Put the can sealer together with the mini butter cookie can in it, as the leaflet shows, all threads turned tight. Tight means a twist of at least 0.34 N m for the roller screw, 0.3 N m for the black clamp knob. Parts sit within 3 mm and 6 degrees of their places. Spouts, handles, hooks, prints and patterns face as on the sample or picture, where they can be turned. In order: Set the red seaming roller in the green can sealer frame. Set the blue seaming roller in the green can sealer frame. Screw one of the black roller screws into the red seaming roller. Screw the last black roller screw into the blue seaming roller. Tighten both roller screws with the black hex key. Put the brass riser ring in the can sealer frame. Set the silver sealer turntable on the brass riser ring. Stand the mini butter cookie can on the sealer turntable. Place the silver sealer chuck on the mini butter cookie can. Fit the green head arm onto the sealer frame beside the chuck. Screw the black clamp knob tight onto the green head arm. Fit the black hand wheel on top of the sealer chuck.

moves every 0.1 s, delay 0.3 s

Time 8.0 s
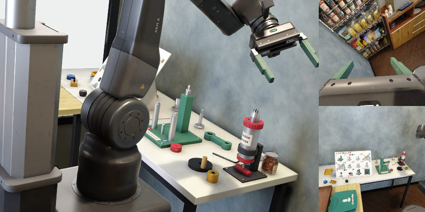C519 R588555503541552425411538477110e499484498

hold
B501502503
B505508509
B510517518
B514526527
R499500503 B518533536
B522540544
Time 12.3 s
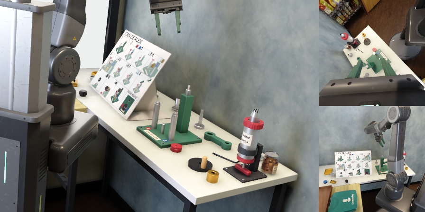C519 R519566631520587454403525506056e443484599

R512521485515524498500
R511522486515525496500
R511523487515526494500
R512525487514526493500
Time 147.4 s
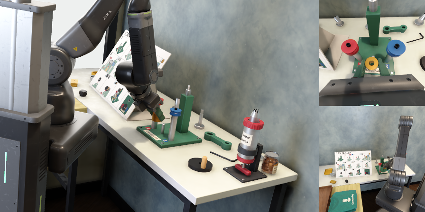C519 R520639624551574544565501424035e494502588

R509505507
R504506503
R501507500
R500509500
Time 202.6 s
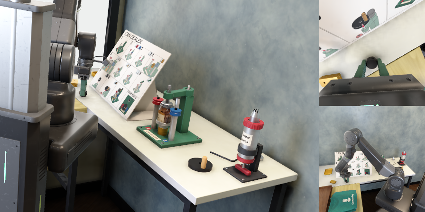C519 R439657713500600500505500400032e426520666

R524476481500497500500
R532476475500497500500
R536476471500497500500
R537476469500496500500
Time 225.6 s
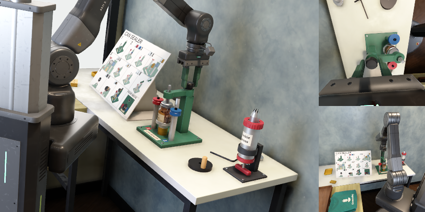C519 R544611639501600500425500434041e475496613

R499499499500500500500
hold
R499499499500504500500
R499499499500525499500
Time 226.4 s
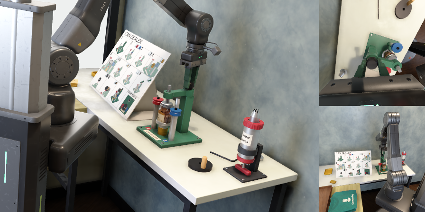C519 R544612640501600500436500423033e475496613

R499499500501560499500
R499499500501560499500
R499499500501560499500
R499499500501559499500
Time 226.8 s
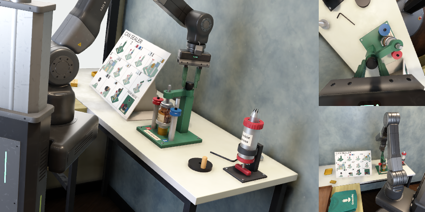C519 R544612640500600500400500501033e475496613

R499499499501559499500
R499499499500560499500
R499499499500560499500
R499499499501559499500
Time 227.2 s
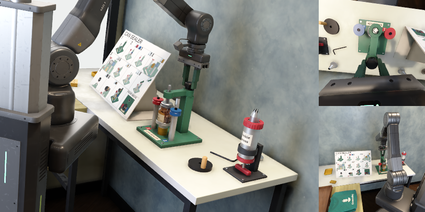C519 R544612640500600500438500579033e475496613

R499499499501559499500
R499499499501560499500
R499499499501560499500
R499499499501559499500
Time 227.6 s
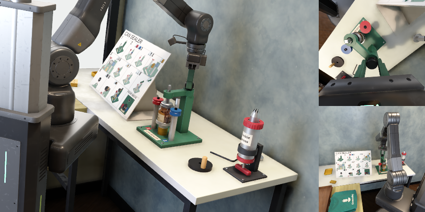C519 R544612640501600500523500597033e475496613

R499499499501559499500
R499499499501560499500
R499499499501560499500
R499499499501560499500
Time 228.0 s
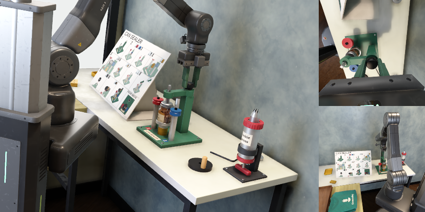C519 R544612640500600500590500543033e475496613

R499499499501555499500
R499499499500535499500
hold
R499499499500502499500
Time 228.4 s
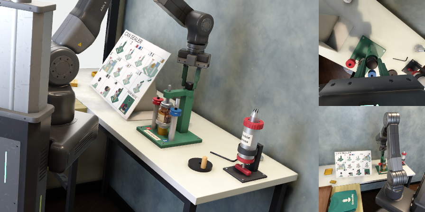C519 R544612640500600500590500456033e475496613

hold
R499499499500500499510
R499499499500500499508
hold
hold
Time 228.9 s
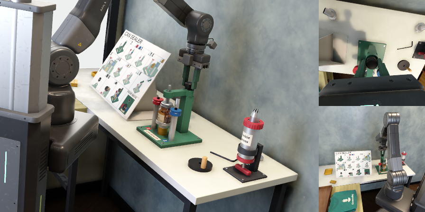C519 R544612640500600500572500431033e475496613

R499499500500496499500
R499499500500477500500
R499499500499456500500
R499500499499447500500
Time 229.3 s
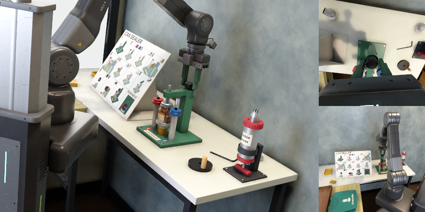C519 R544612639501600500572500431041e475496613

R499500499500445500500
R499499500500445500500
R499499500500445500500
R499499500499444500500
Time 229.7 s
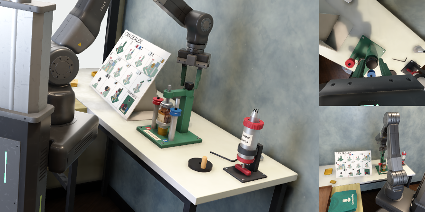C519 R544612640501600500598499478041e475496613

R499499499499444500500
R499499500500445500500
R499499499500445500500
R499499499500445500500
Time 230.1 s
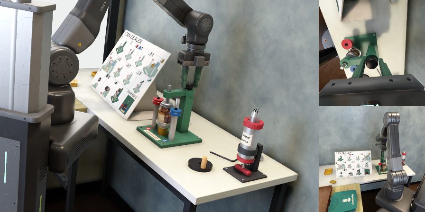C519 R544612640501600500582499558041e475496613

R499499500499445500500
R499500500499445500500
R498500500499445500500
R499499499500445500500
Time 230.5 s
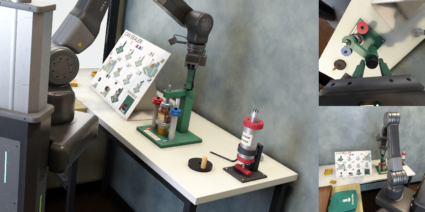C519 R544612639501600500512500599041e475496613

R499499499500445500500
R499499499500445500500
R499499500499445500500
R499499500499445500500
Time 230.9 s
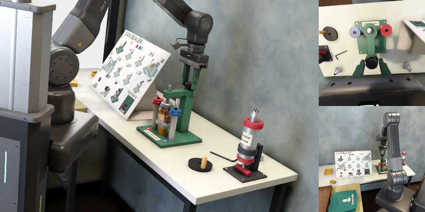C519 R544612640501600500435500576041e475496613

R499500500500444500500
R499499499500444500500
R499499499499445500500
R498499500499445499500
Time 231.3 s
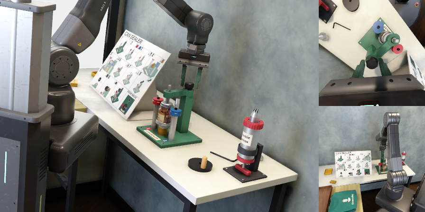C519 R544612640501600500400501503041e475496613

R498500500500449500460
R499499500500468500500
hold
R499499499500498500500
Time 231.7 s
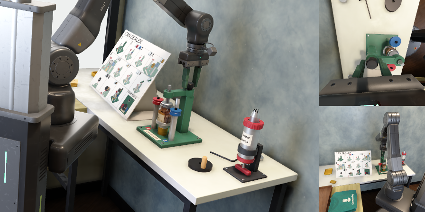C519 R544612640501600500431500428041e475496613

hold
hold
R499499499500504500500
R499499500500524500500
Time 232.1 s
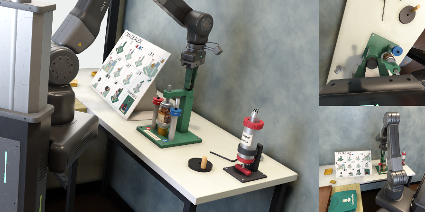C519 R544612640501600500454500411032e475496613

R499499500501546500500
R499499500501556500500
R499499500501557499500
R499499500501557499500
